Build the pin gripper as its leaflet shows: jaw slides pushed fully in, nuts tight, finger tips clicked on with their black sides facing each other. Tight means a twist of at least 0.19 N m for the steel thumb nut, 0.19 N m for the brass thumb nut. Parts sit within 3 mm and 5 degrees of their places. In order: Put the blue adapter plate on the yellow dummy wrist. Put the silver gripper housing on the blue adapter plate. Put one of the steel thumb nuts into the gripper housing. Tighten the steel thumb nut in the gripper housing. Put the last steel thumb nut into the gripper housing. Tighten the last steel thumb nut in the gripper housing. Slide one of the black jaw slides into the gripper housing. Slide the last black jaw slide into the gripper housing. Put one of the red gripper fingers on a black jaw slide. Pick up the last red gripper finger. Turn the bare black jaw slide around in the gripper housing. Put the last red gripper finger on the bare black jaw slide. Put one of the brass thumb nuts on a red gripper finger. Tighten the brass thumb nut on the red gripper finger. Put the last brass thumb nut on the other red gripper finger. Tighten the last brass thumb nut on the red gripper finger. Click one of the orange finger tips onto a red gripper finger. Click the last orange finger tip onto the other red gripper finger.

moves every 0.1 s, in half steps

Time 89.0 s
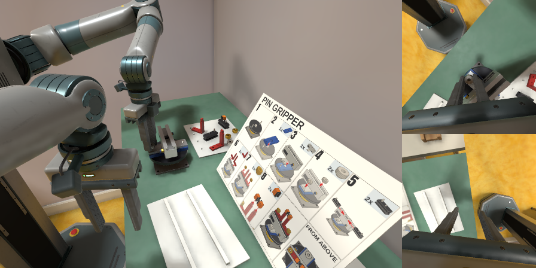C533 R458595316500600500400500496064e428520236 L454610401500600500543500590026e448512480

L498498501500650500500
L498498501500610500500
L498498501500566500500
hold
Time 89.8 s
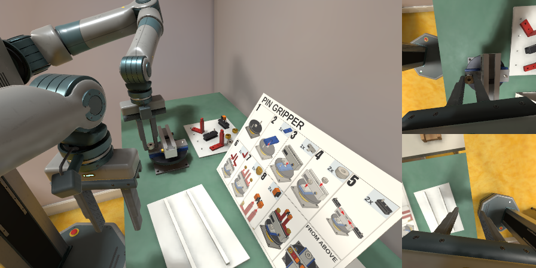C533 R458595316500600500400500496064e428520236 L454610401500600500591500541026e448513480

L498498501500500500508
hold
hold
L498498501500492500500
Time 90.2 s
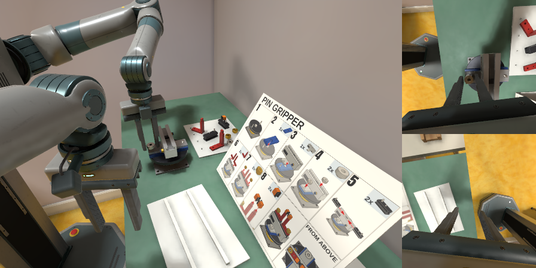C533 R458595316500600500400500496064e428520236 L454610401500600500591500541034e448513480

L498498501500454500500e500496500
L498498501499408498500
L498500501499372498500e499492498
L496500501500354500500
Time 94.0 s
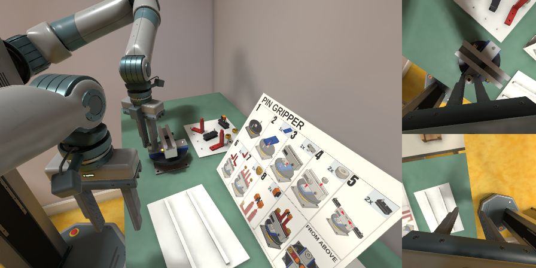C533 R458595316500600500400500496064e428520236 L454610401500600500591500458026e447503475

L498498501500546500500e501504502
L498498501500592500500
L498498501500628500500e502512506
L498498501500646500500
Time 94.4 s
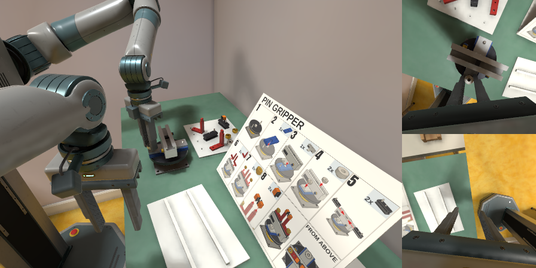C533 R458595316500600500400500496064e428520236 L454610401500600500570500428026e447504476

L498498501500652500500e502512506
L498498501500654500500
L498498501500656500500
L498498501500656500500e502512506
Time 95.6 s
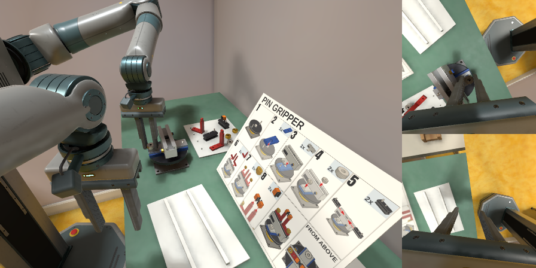C533 R458595316500600500400500496064e428520236 L454610401500600500401500514026e448509479

L498498501500656500500e503510501
L498498501500656500500
L498498501500656500500e502506499
L498498501500656500500
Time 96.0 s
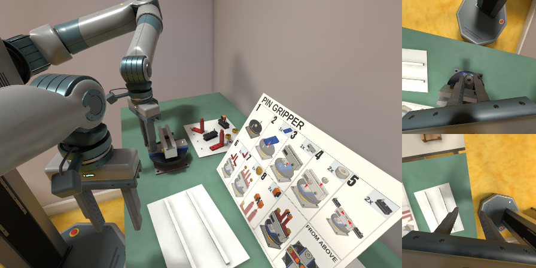C533 R458595316500600500400500496064e428520236 L454610401500600500444500583026e448511479

L498498501500656500500
L498498501500656500500e503508501
L498498501500656500500
L498498501500656500500
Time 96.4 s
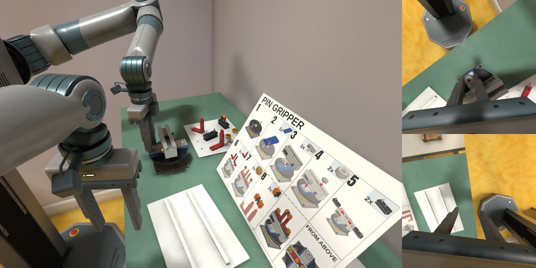C533 R458595316500600500400500496064e428519236 L454610401500600500524500597026e448512479

L498498501500656500500e501508504
L498498501500650500500
L498498501500610500500
L498498501500566500500
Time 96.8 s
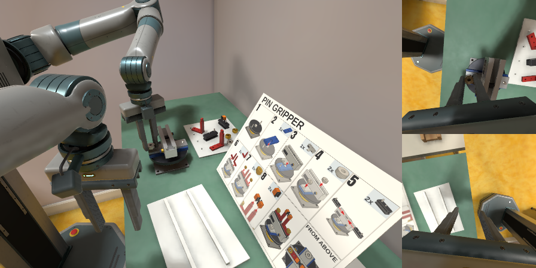C533 R458595316500600500400500496064e428520236 L454610401500600500585500552026e448513480

hold
hold
hold
hold
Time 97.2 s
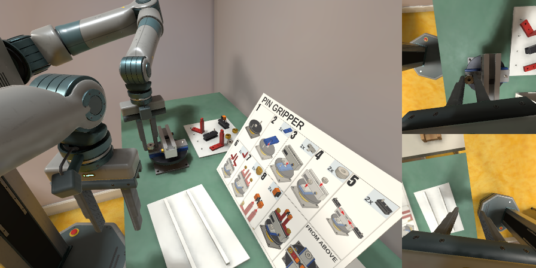C533 R458595316500600500400500496064e428520236 L454610401500600500591500541026e449513480

L498498501500500500510
L498498501500500500508
hold
hold
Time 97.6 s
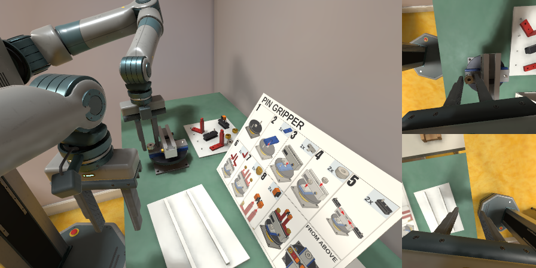C533 R458595316500600500400500496064e428520236 L454610401500600500591500541034e449513480

L498498501500492500500
L498498501500454500500e500496500
L498498501500408500500
L498500501500372500500e499492498
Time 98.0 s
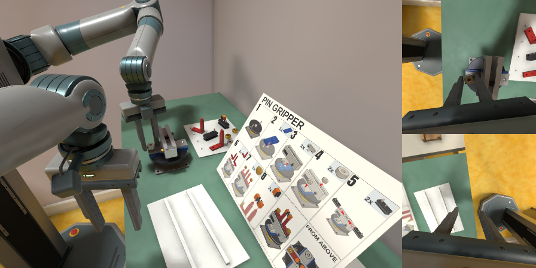C533 R458595316500600500400500496064e428520236 L454610401500600500582500557034e448513480

L498500501499354498500
L498498501499348498500
L498498501500346500500e499492498
L498498501500344500500
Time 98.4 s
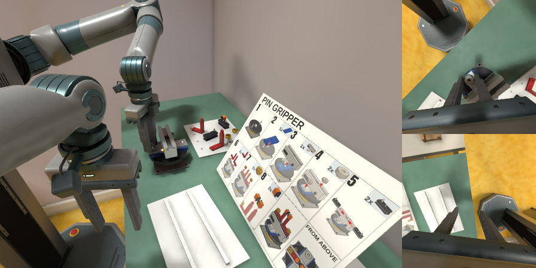C533 R458595316500600500400500496064e428520236 L454610401500600500517500599034e448512480

L499498503500344500500
L496498501500344500500e500492494
L496498501500344500500
L498498501500344500500
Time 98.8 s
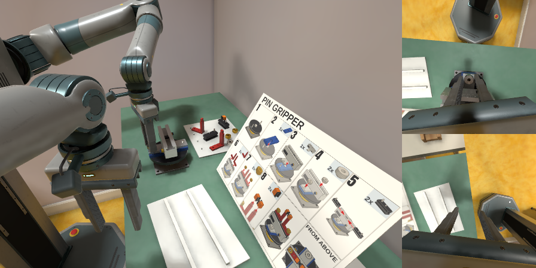C533 R458595316500600500400500496064e428520236 L454610401500600500439500579034e448510479

L498498501500344500500e500492494
L498498501500344500500
L498498501500344500500
L498500501500344500500e500490494
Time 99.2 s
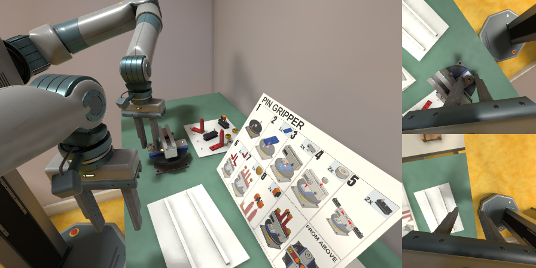C533 R458595316500600500400500496064e428520236 L454610401500600500400500508034e448509479

L498500501500344500500
L498498501500344500500
L498498501500344500500e500490494
L498498501500344500500
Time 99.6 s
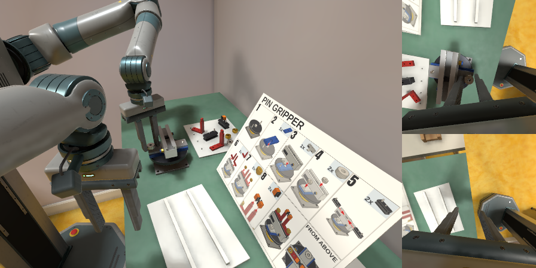C533 R458595316500600500400500496064e428520236 L454610401500600500427500431034e448508478

L498498501500344500500
L498498501500344500500e501490496
L498498501500344500500
L499498503500344500500e500488494
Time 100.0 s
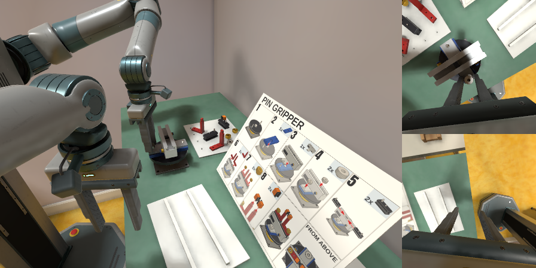C533 R458595316500600500400500496064e428520236 L454610401500600500502500400034e448506477

L498500501500344500500
L498500501500344500500e500490494
L496500501500350500500
L496498501500390500500
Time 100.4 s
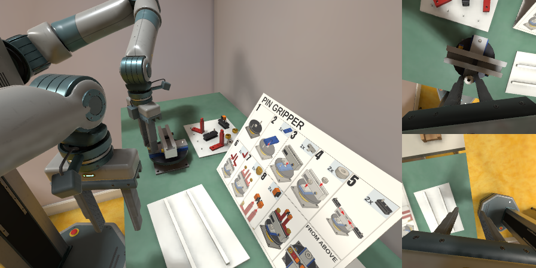C533 R458595316500600500400500496064e428520236 L454610401500600501575501434034e448504476

L498498501499434498500
hold
hold
hold
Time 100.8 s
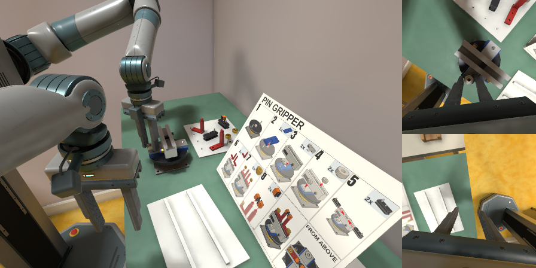C533 R458595316500600500400500496064e428520236 L454610401500600500591500458034e448504476

hold
hold
L498498501500500500466
hold
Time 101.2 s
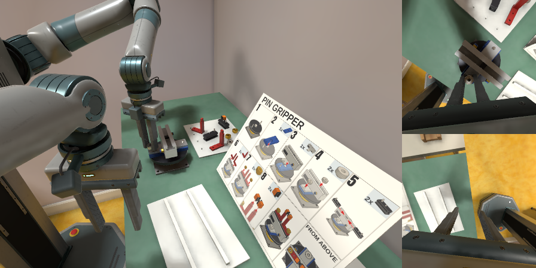C533 R458595316500600500400500496064e428520236 L454610401500600500591500458025e448504476

L498498501
hold
L498498501500508500500
L498498501500546500500e501502502
L498498501500592500500
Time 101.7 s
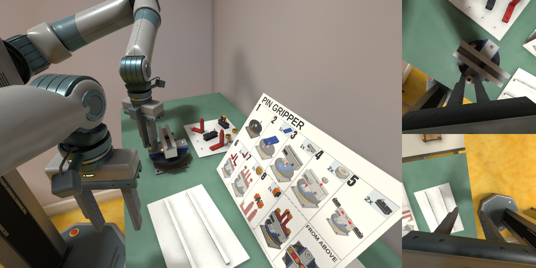C533 R458595316500600500400500496064e428520236 L454610401500600500586500448025e448504476

L498498501500628500500e501510504
L498498501500646500500
L498498501500652500500e502512506
L498498501500656500500
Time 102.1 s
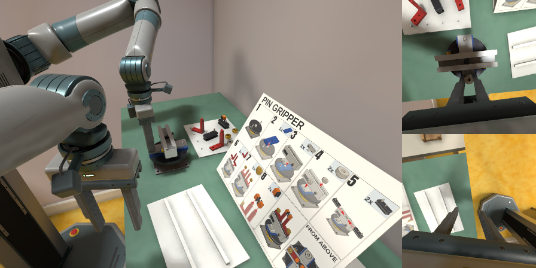C533 R458595316500600500400500496064e428520236 L454610401500600500526500404025e448505477

L498498501500656500500
L498498501500656500500e502512506
L498498501500656500500
L498498501500656500500
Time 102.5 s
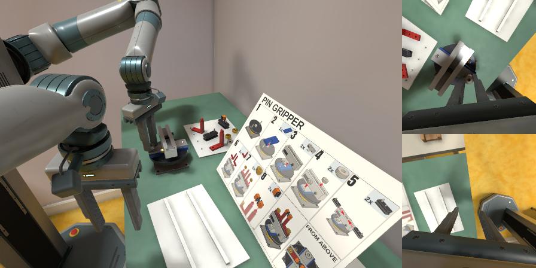C533 R458595316500600500400500496064e428519236 L454610401500600500446500416025e448507478

L498498501500656500500e501510504
L498498501500656500500
L498498501500656500500
L498498501500656500500e502510499
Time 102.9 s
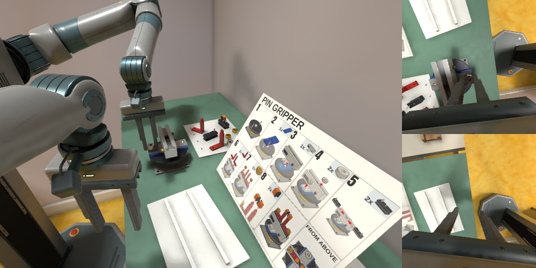C533 R458595316500600500400500496064e428520236 L454610401500600500401500483025e448509479

L498498501500656500500
L498498501500656500500
L498498501500656500500e503510501
L498498501500656500500
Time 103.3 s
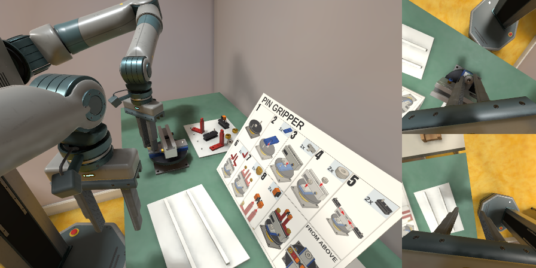C533 R458595316500600500400500496064e428520236 L454610401500600500421500561025e448510479

L498498501500658500500
L498498501500658500500e503510501
L498498501500656500500
L498498501500656500500
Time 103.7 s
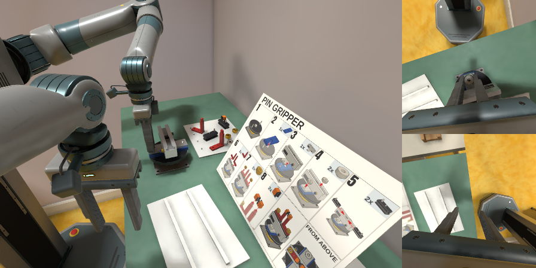C533 R458595316500600500400500496064e428519236 L454610401500600500493500600025e448511479

L498498501500656500500e502508499
L498498501500656500500
L498498501500656500500e501502502
L498498501500648500500
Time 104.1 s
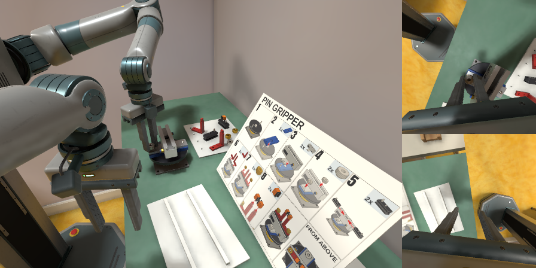C533 R458595316500600500400500496064e428520236 L454610401500600500569500572025e448513480

L498498501500610500500
L498498501500566500500
hold
hold
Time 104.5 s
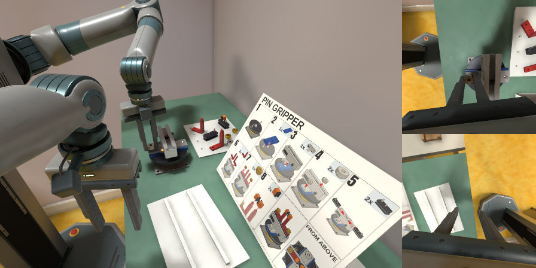C533 R458595316500600500400500496064e428520236 L454611401500600500591500542025e449513480

hold
hold
L498498501500500500510
L498498501500500500509
